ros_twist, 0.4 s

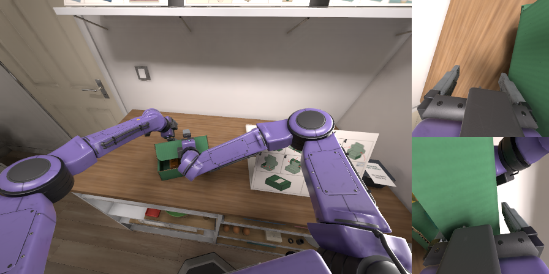R 577 -27 154, 92 0 -40, 40 0 92, 94. L 707 27 104, 47 -34 -82, -87 0 -50, 92. Base. Head -12 44. Camera 131 -17 608, 70 -15 -69, -21 -98 0

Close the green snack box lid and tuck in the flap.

right_twist: {linear: {x: -0.141, y: -0.001, z: 0.146}, angular: {x: 0.01, y: 0.37, z: 0.00}}
right_gripper: {position: 0.072}
left_twist: {linear: {x: -0.001, y: -0.001, z: 0.000}, angular: {x: 0.00, y: 0.00, z: 0.00}}
left_gripper: {position: 0.094}
cmd_vel: {linear: {x: 0.000, y: 0.000}, angular: {z: 0.000}}
head: {pan: 0.00, tilt: 0.00}
